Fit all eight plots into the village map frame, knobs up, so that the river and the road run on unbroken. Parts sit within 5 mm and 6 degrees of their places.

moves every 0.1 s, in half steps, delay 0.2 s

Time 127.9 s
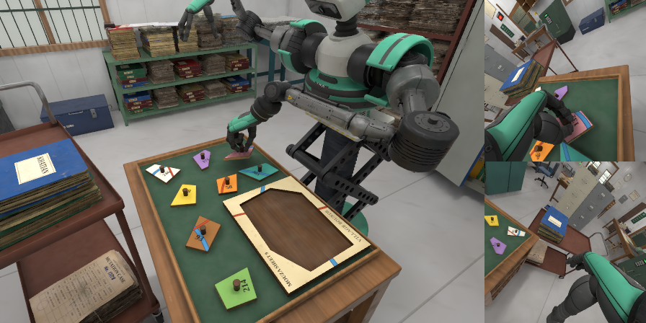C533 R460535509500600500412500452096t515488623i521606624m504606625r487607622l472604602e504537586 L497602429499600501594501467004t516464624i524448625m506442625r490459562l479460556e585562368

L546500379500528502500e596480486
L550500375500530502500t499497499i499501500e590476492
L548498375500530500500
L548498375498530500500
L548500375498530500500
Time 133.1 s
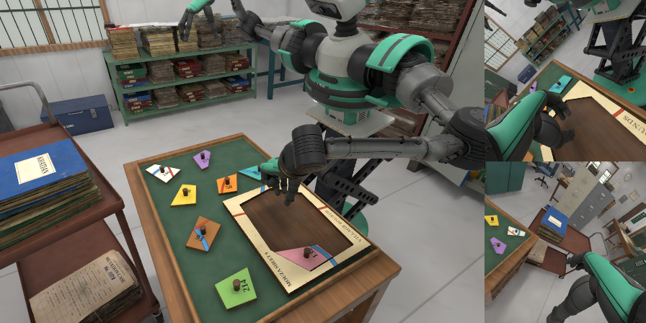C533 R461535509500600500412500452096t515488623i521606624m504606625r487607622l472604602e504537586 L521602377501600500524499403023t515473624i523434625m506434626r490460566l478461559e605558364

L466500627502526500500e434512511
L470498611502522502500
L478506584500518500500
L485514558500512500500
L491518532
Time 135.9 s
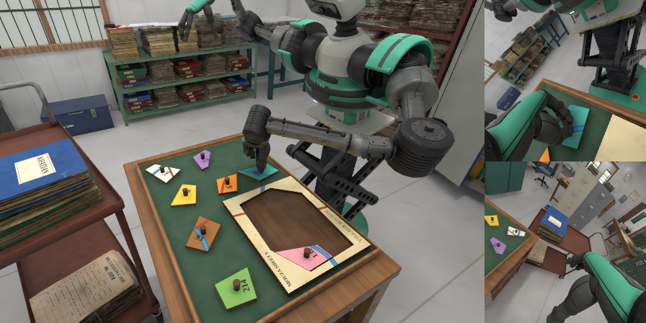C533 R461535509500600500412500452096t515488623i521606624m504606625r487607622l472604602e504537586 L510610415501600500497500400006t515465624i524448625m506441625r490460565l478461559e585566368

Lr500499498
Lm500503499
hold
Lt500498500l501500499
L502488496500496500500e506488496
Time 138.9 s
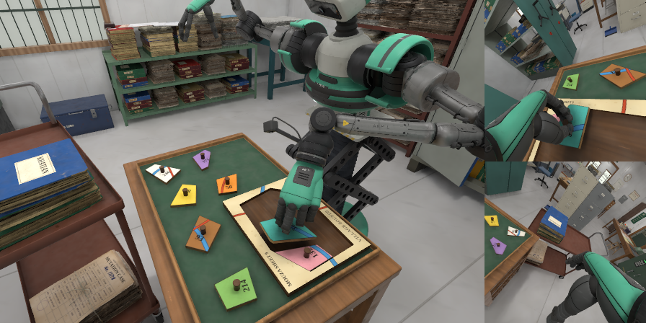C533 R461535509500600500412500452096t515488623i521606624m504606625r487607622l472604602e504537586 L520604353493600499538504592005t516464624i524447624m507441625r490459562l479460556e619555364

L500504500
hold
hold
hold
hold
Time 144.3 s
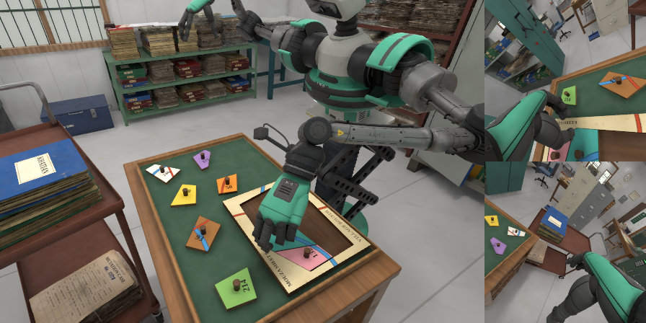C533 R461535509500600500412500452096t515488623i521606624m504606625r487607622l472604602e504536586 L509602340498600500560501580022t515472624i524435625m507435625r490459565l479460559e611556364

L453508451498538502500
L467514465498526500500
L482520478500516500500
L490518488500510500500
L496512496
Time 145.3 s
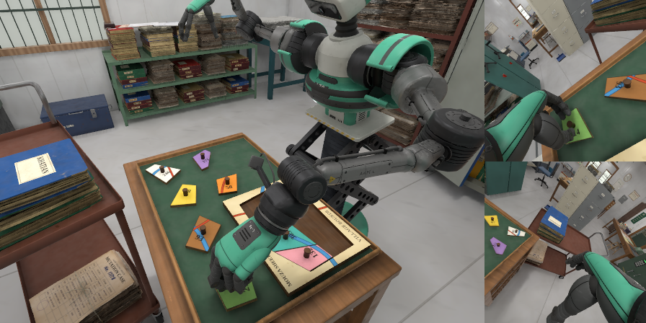C533 R461535509500600500412500452096t515488623i521606624m504606625r487607622l472604602e504537586 L494606324499600501588500547023t515472624i524434625m507435625r490460566l478461560e595559365

hold
L500512500t500495500i500504500m500504500
L500524500498500502500
L502528500i500504500m500504500
L502524500t500496500i500505500m500505500
Lt500496500
Lt500496500i500505500m500505500
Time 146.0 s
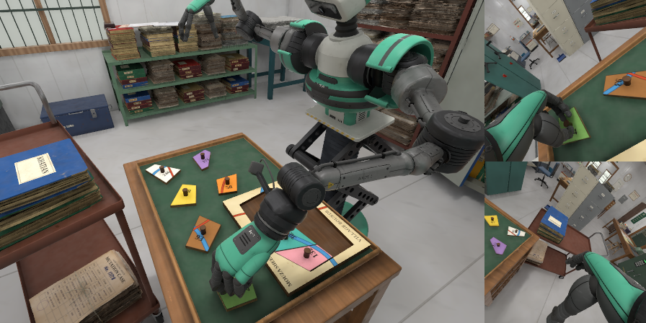C533 R461535509500600500412500452096t515488623i521606624m504606625r487607622l472604602e504537586 L494610324499600500588501547015t515468624i524438625m507438625r490460566l478461560e596561365

L500502500t500496500i500505500m499500500
Lt499500500i500505500m500499500
Li500505500
L500500500t500497499i500501499m500502499
L500494500t500495499m500503499r500500498l501499498
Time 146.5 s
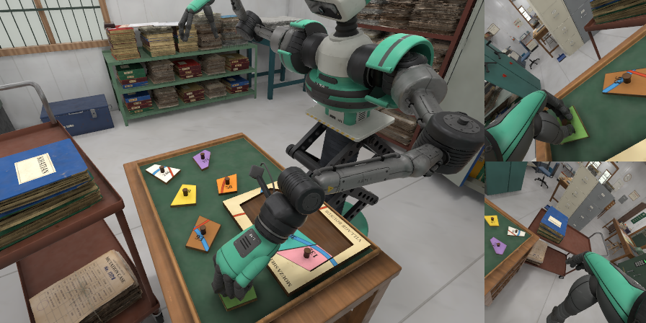C533 R461535509500600500412500452096t515488623i521606624m504606625r487607622l472604602e504537586 L494611324499600500588501547007t515465625i524445625m506441626r490460566l478461560e596561365

L500484500r500500497
L500472500l501500498
L500466500m500503499r500499498l500500498
L500476500t500497499
L500490500r499499499
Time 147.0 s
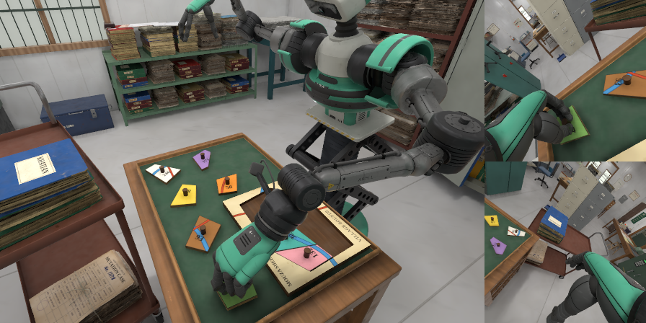C533 R460535509500600500412500452096t515488623i521606624m504606625r487607622l472604602e504537586 L494609324499600500588501547005t515463624i524446624m507440626r490460563l479460558e596560365

hold
hold
L514480508
L532464519500498500500
L561466533500496500500
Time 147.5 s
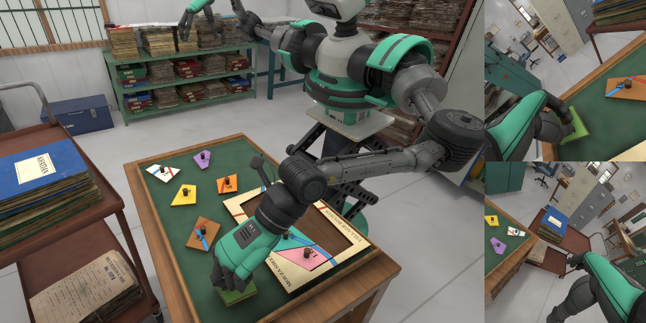C533 R461535509500600500412500452096t515488623i521606624m504606625r487607622l472604602e504537586 L494606324499600500588501547005t515463624i524446624m507440626r490459562l479460556e596560365

L585486544500494500500e596478496
L605498554500492500500e622472506
L615498560500492502500
L621500566502492500500
L619500564502492500500
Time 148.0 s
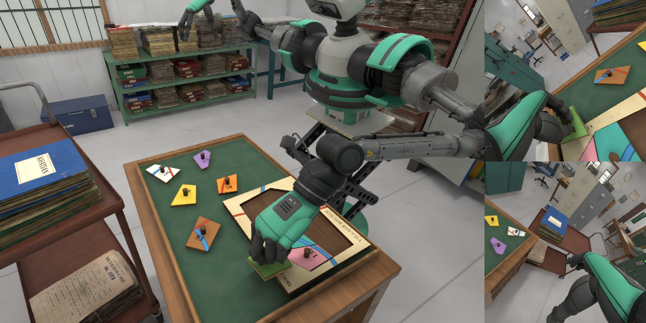C533 R461535508500600500412500452096t515488623i521606624m504606625r487607622l472604602e504537586 L513601334498600499586503551005t515463624i524446624m507440626r490459562l479460556e615555364

L607500560502492500500
L593502552502492500500
L571510539
L551520527502496500500
L530526515
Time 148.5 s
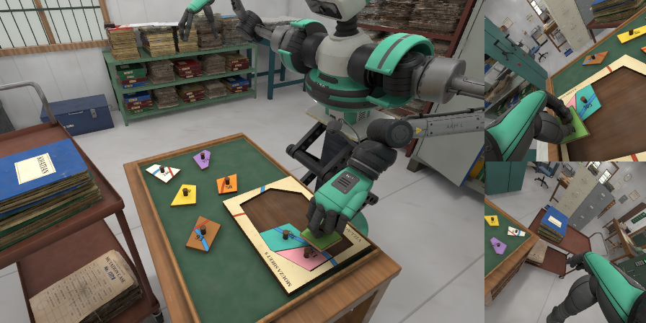C533 R461535509500600500412500452096t515488623i521606624m504606625r487607622l472604602e504537586 L540601349496600498582504557005t515463624i524446624m507441626r490459562l479460556e644545373

L518524510
L508516504
hold
hold
L500500500
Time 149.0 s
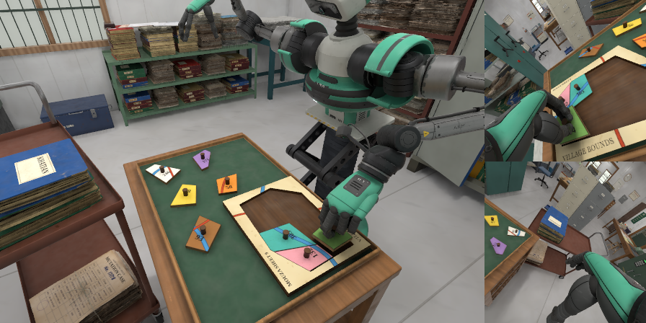C533 R461535509500600500412500452096t515488623i521606624m504606625r487607622l472604602e504537586 L546606352496600499581503558005t515463624i524446624m507441626r490459562l479460556e650542378

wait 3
L500502500
L502504500
L502506500
L500506500
L500508500
L502510500
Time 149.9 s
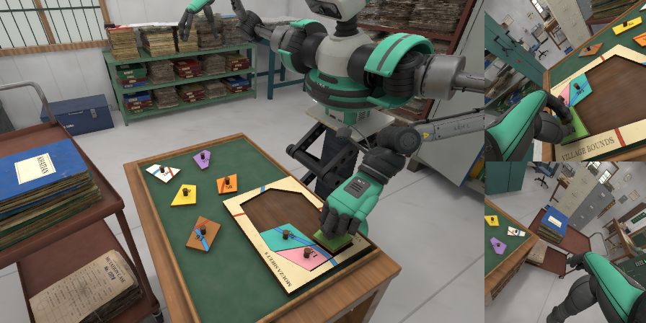C533 R461535509500600500412500452096t515488623i521606624m504606625r487607622l472604602e504537586 L546607352496600499581503558005t515463624i524446624m507441626r490459562l479460556e650542378

L504510496
L506508494
L504506494500502502500
hold
L500500500500500500500
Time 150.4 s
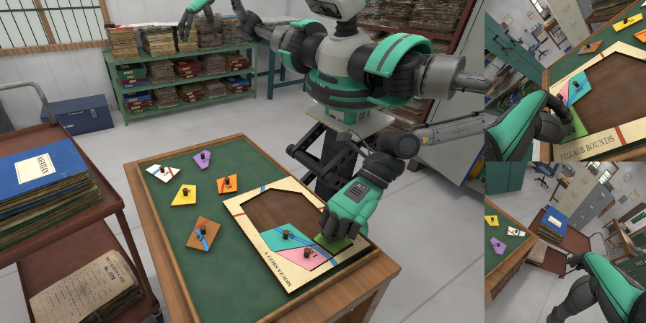C533 R461535509500600500412500452096t515488623i521606624m504606625r487607622l472604602e504537586 L546609351497600499581503558005t515463624i524446624m507441626r490459562l479460556e650542378

L500500500
Lt499498499m499504498r500500499
hold
hold
hold
Lt499499500m500502500
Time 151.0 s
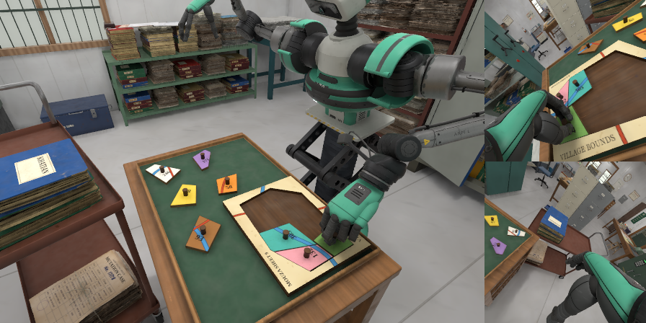C533 R461535509500600500412500452096t515488623i521606624m504606625r487607622l472604602e504537586 L547610351496600499582503558005t515463624i524446624m506441625r490459561l479460556e650542378

L502502500t500499500m501500500
Lt500501500i500499500m500499500
L502498500t500502500i500498500m500498500
L500486500t500503500i500497500m500498500e504506502
L496472500500502500500t500504500i500496500m500497500
L484460502500506500500t500507500i500491501m500495500r500500502l500500501
L466460505500514500500i500492501l500500502
L434474505500528500500r500500502
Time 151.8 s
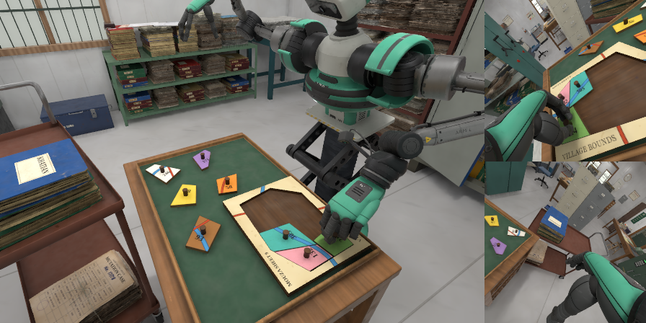C533 R461535508500600500412500452096t515488623i521606624m504606625r487607622l472604602e504536586 L546607351496600499582503557010t515466624i524443624m506438626r490459561l479460556e651543378

L406490508500540498500i500497500r500500502l500500502
L384500508500548498500
L372500510498552498500r500500502
L366498513498556500500r500501501l501500501
L366498513498556500500r500501501
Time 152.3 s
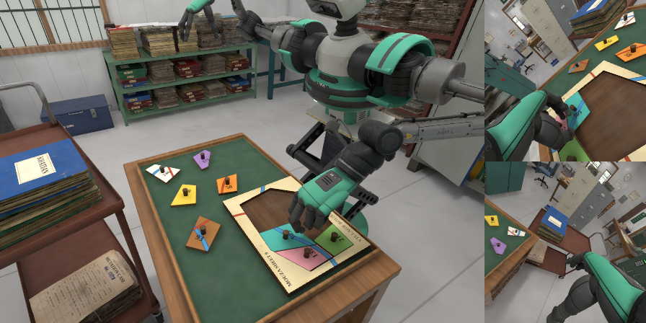C533 R461535509500600500412500452096t515488623i521606624m504606625r487607622l472604602e504536586 L529602352498600500594502534023t515472624i524435625m506434626r490459565l478461559e637549369

L366498511498556500500
L368500511500554500500e348524501
L378500510500550500500
L394500506498544500500
L422506506498534502500
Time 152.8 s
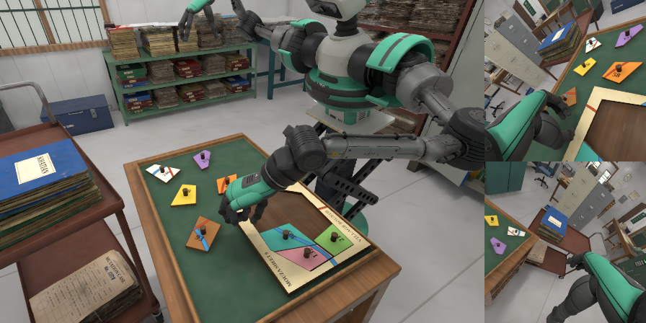C533 R461535509500600500412500452096t515488623i521606624m504606625r487607622l472604602e504537586 L495602355500600501599501486023t515472624i524434625m506434626r490460566l479461560e601559364

L446514505498524502500
L470518501498512502500
L484516500500506500500
L494512498500502500500
L496504500
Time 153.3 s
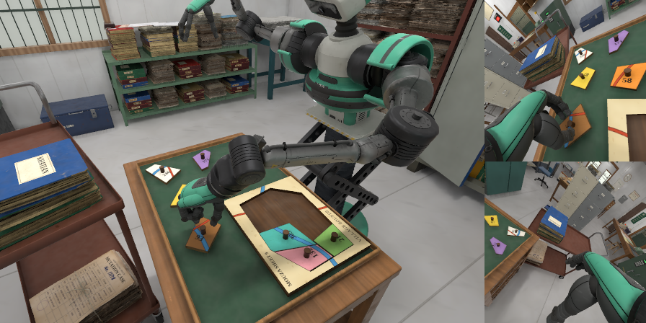C533 R461535509500600500412500452096t515488623i521606624m504606625r487607622l472604602e504537586 L476604357500600501592500460023t515472624i524434625m506434626r490460566l479461560e576561371

hold
hold
hold
hold
hold
L502514500t500496500i500504500m500506499
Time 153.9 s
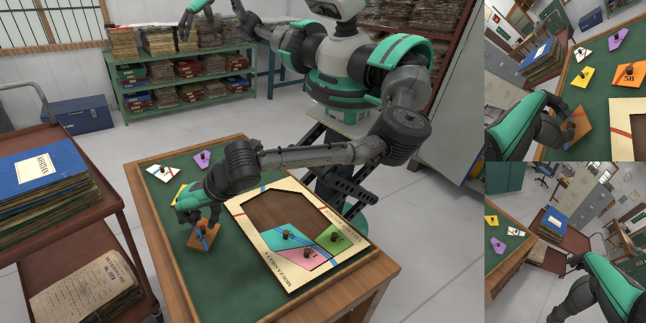C533 R461535509500600500412500452096t515488623i521606624m504606625r487607622l472604602e504537586 L475606356500600501591500459023t515472624i524434625m506434626r490460566l479461560e574561372

L502526500
L502530500t500496500i500505500m500506500
L500522500t500496500i500505500m500505500
L500512500i500505500m500505500
Lt500496500i500505500m500505500
Lt500496500i500505500m500500499
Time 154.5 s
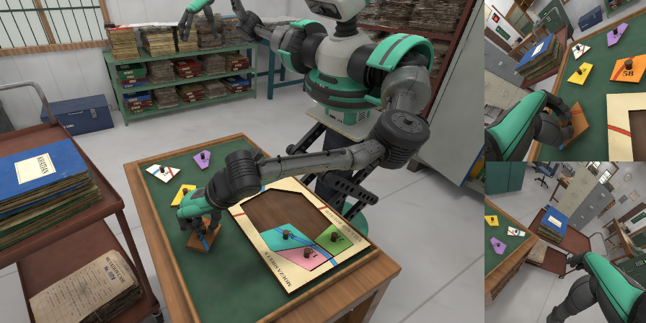C533 R461535509500600500412500452096t515488623i521606624m504606625r487607622l472604602e504537586 L475611356500600501591500459012t515468624i524440625m506441625r490460566l479461560e574563372

Lt499500500i500505500m500499500
Lt500501500i500505500
Lt500496499i499501499m500504499r500500499l500500499
L500494500t500496499r500500498l500500498
L500486500r500500497l500500497
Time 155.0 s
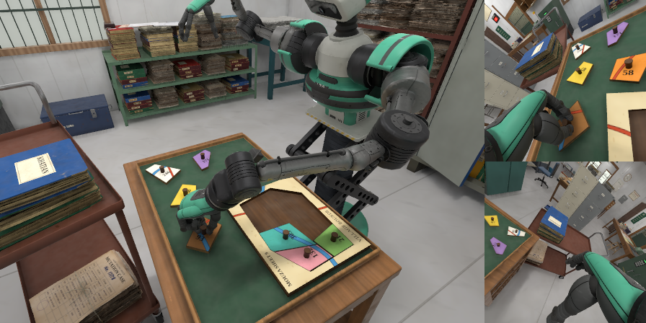C533 R461535509500600500412500452096t515488623i521606624m504606625r487607622l472604602e504537586 L475611356500600501591500459006t515465624i524447626m506442626r490460566l479461560e574563372

L500472500
L500466500i500501500r500499498
L500474500
hold
hold
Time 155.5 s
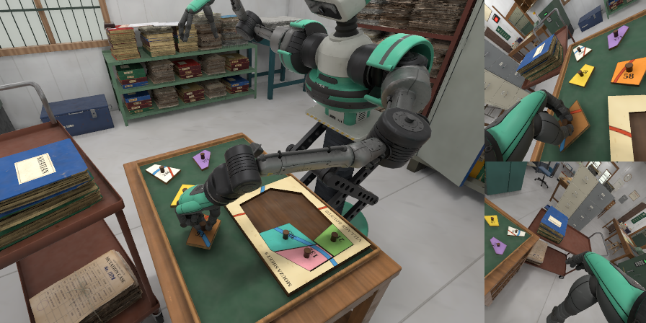C533 R461535509500600500412500452096t515488623i521606624m504606625r487607622l472604602e504537586 L475607356500600500591500459005t515465624i523447625m507443626r490460563l478461557e574562372

hold
L504478504498492500500
L510460508498478500500e534480481
L520464512500458500500e557478473
L528486517500442500500
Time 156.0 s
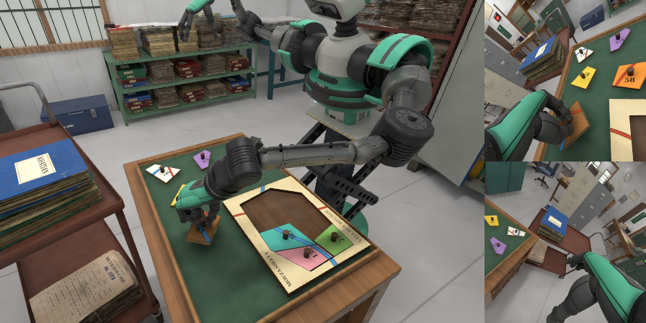C533 R460535508500600500412500452096t515488623i521606624m504606625r487607622l472604602e504537586 L475604357500600500593500462005t515465624i523447625m507443626r490459562l478461557e575561371

L534500521500428500500
L536500523500418500500
L536500525502414500500
L537498527502414500500
L536498525500414500500
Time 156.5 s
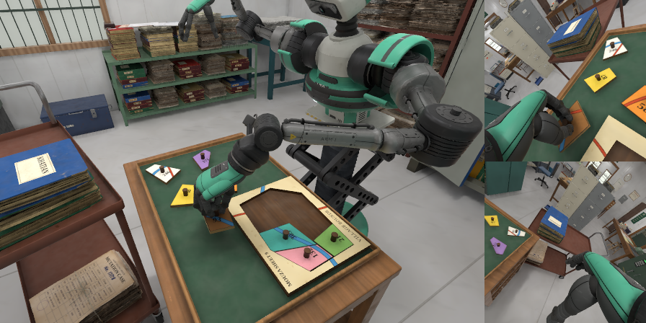C533 R461535509500600500412500452096t515488623i521606624m504606625r487607622l472604602e504537586 L483601361500600499598500519005t515465624i523447625m507443626r490459562l478461557e591557365

L536500523500414500500
L536500523500414498500e470500507
L536500525502412498500e460498509
L536498525500412498500e450502513
L536500525500414498500e446506515
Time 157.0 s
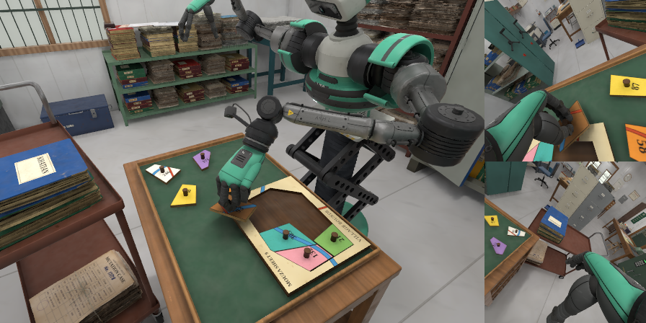C533 R461535509500600500412500452096t515488623i521606624m504606625r487607622l472604602e504537586 L493601367499600499560501580005t515465624i523447625m507443626r490459562l478461557e592557365

L536500525502414498500e448506517
L537500527502416498500e446492519
L532498525502422498500e452474517
L528500521500432496500e456452515
L524510516502448496500e470458511
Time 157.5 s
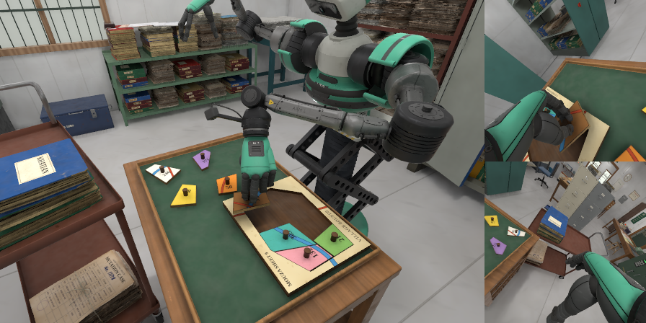C533 R460535508500600500412500452096t515488623i521606624m504606625r487607622l472604602e504537586 L502601374498600499490501599005t515465624i523447625m507443626r490459562l478461557e581557368

L516518510502462498500e480474508
L510524506502476498500e488490506
L506522504500488498500e490494504
L504514504e494494502
L502506502502498500500e500492500
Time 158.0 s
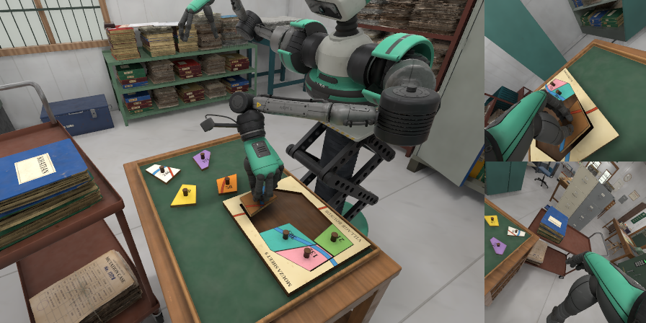C533 R461535509500600500412500452096t515488623i521606624m504606625r487607622l472604602e504537586 L506604376499600499455501589005t515465624i523447625m507443626r490459562l478461557e574549371

Le498492502
hold
hold
L500500500
hold
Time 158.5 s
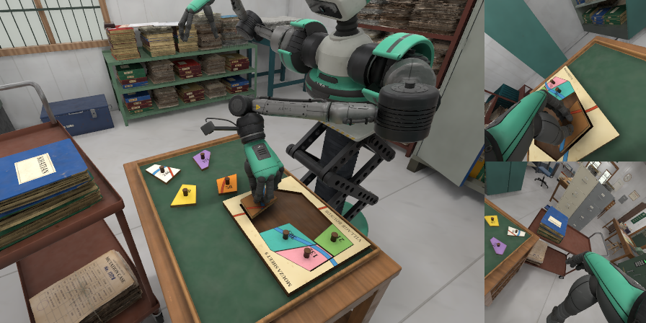C533 R461535509500600500412500452096t515488623i521606624m504606625r487607622l472604602e504536586 L506606377499600499454500589005t515465624i523447625m507443626r490459562l478461557e574548371

hold
hold
L500502500496500498500t499496499i500499500m499504499r500500499l500499499
L498506500492498498500e488492506
L498512500
L498512500e492488504
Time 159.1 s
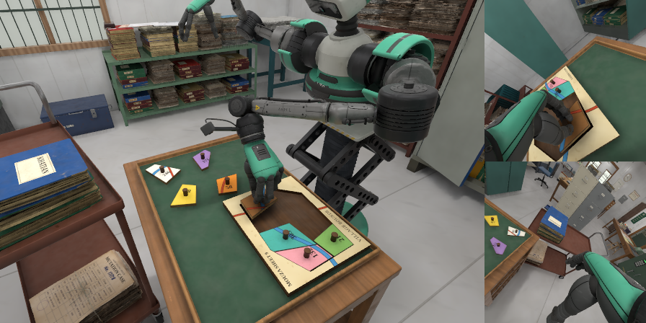C533 R461535509500600500412500452096t515488623i521606624m504606625r487607622l472604602e504536586 L506606377500600498454502589005t515465624i523447625m506443626r490459562l478460556e573548371

L498512502e492492504
L496508502e492488504
L496506502e494488504
L498504500e494488504
hold
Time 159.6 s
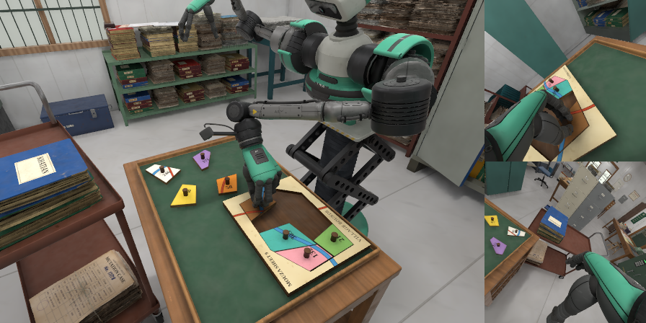C533 R461535509500600500412500452096t515488623i521606624m504606625r487607622l472604602e504537586 L505609377500600496453503588005t515465624i523446625m506443626r490459561l478460556e571546372

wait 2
L500502500t500497500i500501500m500503499
Lt500499500i500501500m500501500e498490502
Lt500501500i500499500m500499500
L500500500t500502500i500498500m500499500e496484504
L500488500t500503500i500497500m500498500e496482504
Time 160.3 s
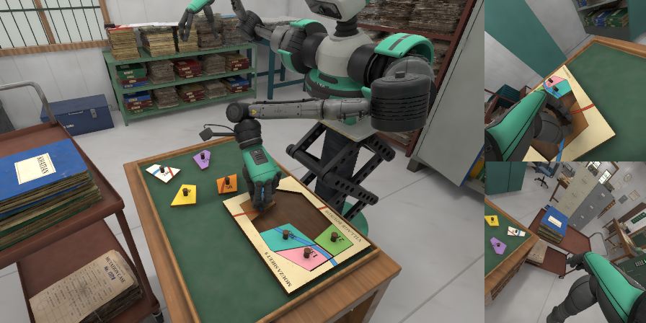C533 R461535509500600500412500452096t515488623i521606624m504606625r487607622l472604602e504537586 L505610377500600496453503588005t515465625i523447625m506443626r490459561l478460556e570543373

L496472500500502500500t500503500i500496500m500497500e500472504
L484460504500512500500t500505499i500492500m500493499r500500501l500500501e492464510
L464458511500524500500t500505500i500491500m500493499r500500502l500500502e484464516
L430472519500544498500r500501503l501501503
L400488526502562498500m501498500r500500502
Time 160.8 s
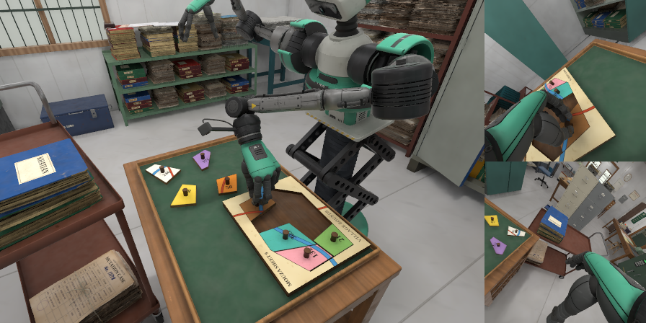C533 R461535509500600500412500452096t515488623i521606624m504606625r487607622l472604602e504537586 L504605377499600496456503590013t515468624i523442625m506438626r490459562l478460556e570537374

L377500534504578500500r500500502l501501502
L367502537504584502500m500501500r500500502
L373502534502582502500m500501500
L389500530500572502500
L414506524500556504500
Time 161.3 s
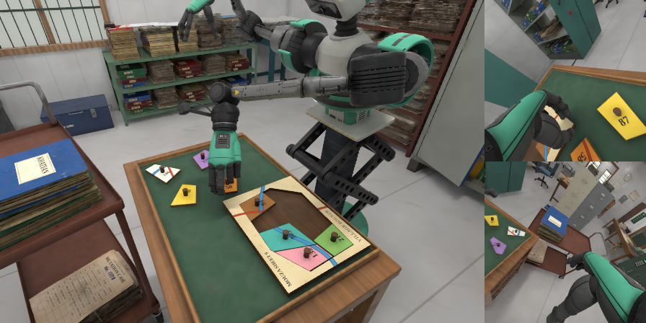C533 R460535509500600500412500452096t515488623i521606624m504606625r487607622l472604602e504536586 L479602384500600499509501600023t515472625i523435625m506434625r490460565l479461559e560536381

L440514515500540504500
L464520509502524502500
L480518504502512502500
L492512502500506502500
L498506502
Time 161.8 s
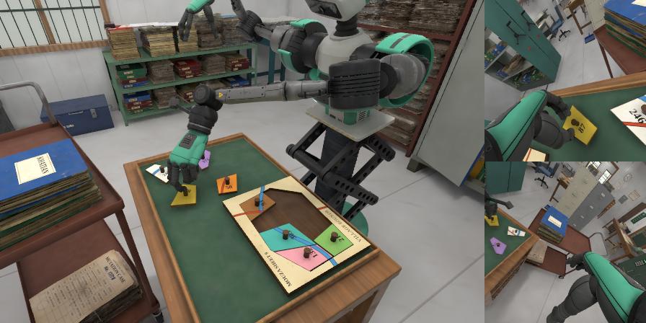C533 R461535509500600500412500452096t515488623i521606624m504606625r487607622l472604602e504536586 L459604389499600499551501586023t515472625i523435625m506434625r490460566l479461559e553540387

hold
L500500500
hold
hold
hold
L500512498t500494500i500503501m500505500
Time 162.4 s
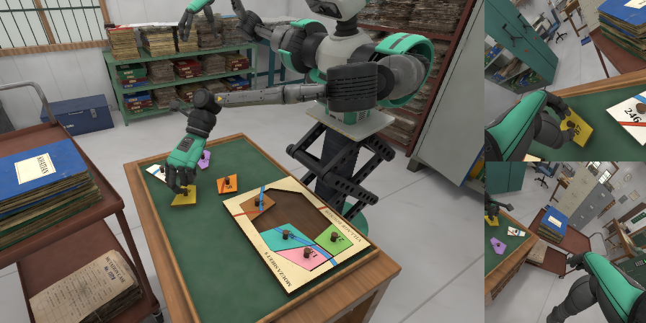C533 R461535509500600500412500452096t515488623i521606624m504606625r487607622l472604602e504536586 L458606389498600499553502585023t515472625i523435625m506434625r490460566l479461559e553541387

L498524498
L500528498t500494500i500504500m500505500
L500522500t500495500i500506500m500505500
L500514500t500495500i500506500m500505500
Lt500495500i500506500m500506500
Lt500499499i500507499m500500499
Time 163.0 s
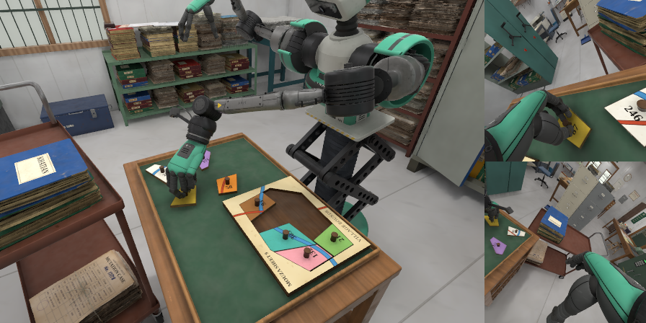C533 R460535509500600500412500452096t515488623i521606624m504606625r487607622l472604602e504536586 L457611389498600499553502585011t515466625i523439626m506440626r490460566l479461559e552544388

Lt500500499i500506499
L500502500502500500500t500493498i500501499m500504498r500500499l500500499
Lt501493499r500500498l500500498
L502494500t501494499r500500497e500490500
L502484500l500499498
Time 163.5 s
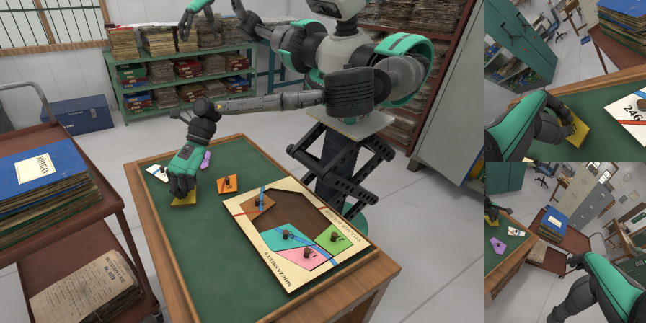C533 R461535509500600500412500452096t515488623i521606624m504606625r487607622l472604602e504536586 L457611389498600500553501585005t515465624i524448625m507441625r490460566l479461559e552544388

L500472500r500499498l500499498
L500468500
L500476500
hold
hold
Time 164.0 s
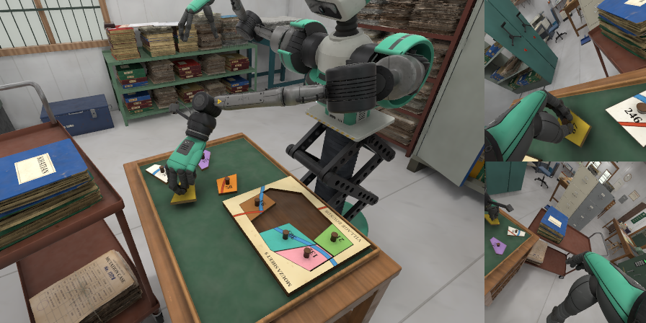C533 R460535509500600500412500452096t515488623i521606624m504606625r487607622l472604602e504537586 L457607389498600500553501585004t516463625i524446625m507441626r490459562l478460556e553541387

hold
L516482496500506500500
L534468489500514500500
L564470477500524500500
L589488468500534500500t498496498r500500499e597482428
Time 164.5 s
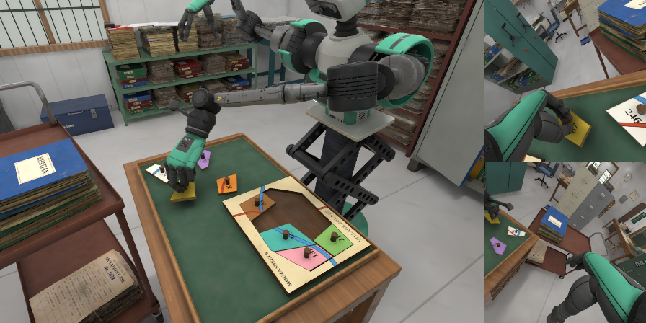C533 R460535509500600500412500452096t515488623i521606624m504606625r487607622l472604602e504537586 L458605389498600500554501584004t516463625i524446625m507441626r490459562l478460556e554540386

L611498462500542500500e629488422
L621498460500546502500e645498429
L627498458500548502500e661512441
L629500458500550500500e667518459
L627498458500550500500
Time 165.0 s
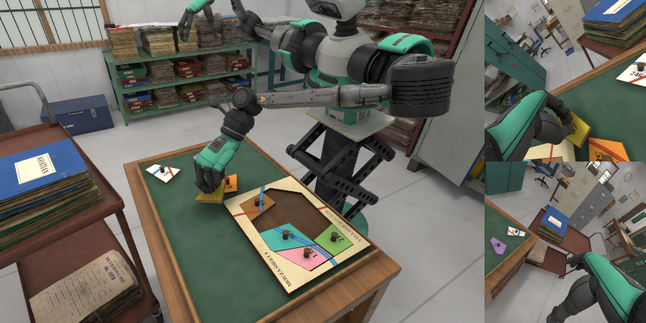C533 R460535508500600500412500452096t515488623i521606624m504606625r487607622l472604602e504537586 L481601381497600500576502565005t515464624i524446625m507442626r490459561l478460556e580536369

L627498458500548500500
L627500458500548500500
L625500458500548498500
L615500460500546500500
L601502466500540500500
